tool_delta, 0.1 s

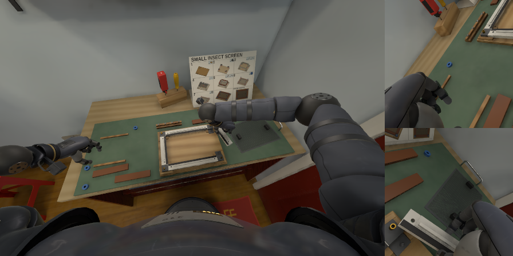R 150 553 365, 2 100 -6, 91 1 42, 14, tips 15 27 124, 15 67 126, 6 45 63, -10 42 56, -22 42 51. L -405 499 212, 0 100 0, -30 0 -96, 24, tips 15 -20 125, 15 -74 126, 6 -44 74, -10 -40 66, -21 -39 60. Base. Head 0 55. Camera 1456, 0 82 57, 100 0 0

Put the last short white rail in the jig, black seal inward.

R490472507500499517486t501512497i502487497m500500500r500500500l501500500 L500500500500500500499t500500500i500501500m500500500l500500499 B500500500
